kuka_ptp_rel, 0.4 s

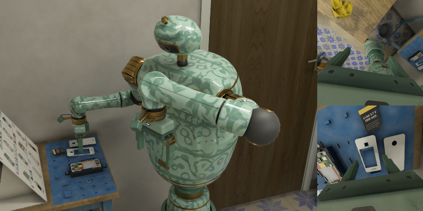R joints -34 29 43 112 80 -109 42, 178 -545 49, 5 -3 -100, -48 -88 0, 69. L joints 126 47 -91 118 -104 121 -148, 368 184 436, 0 0 -100, 0 -100 0, 110. Torso joints 356. Base. Camera 1017 880 1074, -62 -64 -45, -72 69 -1

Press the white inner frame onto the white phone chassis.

R: PTP_REL {A1 0.86, A2 -2.10, A3 -1.15, A4 -0.46, A5 -4.49, A6 2.78, A7 -2.60}
